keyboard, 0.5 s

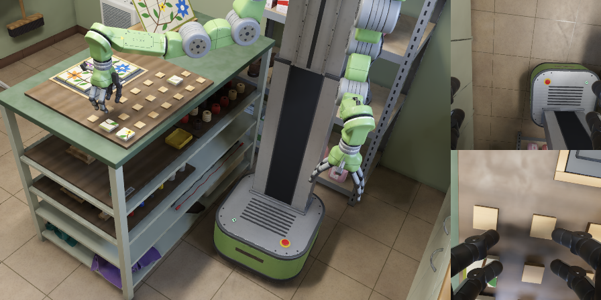R -334 968 1316, 0 100 0, 38 0 92, 51, tips 18 -34 146, 18 34 146, -18 34 146, -18 -33 146. L 425 984 995, 0 100 0, -89 0 46, 126, tips 18 74 147, 18 -74 147, -18 -74 147, -18 74 147. Base. Camera 1034, 5 66 75, 100 -8 0

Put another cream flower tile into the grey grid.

R> d49 r1 s69 q48
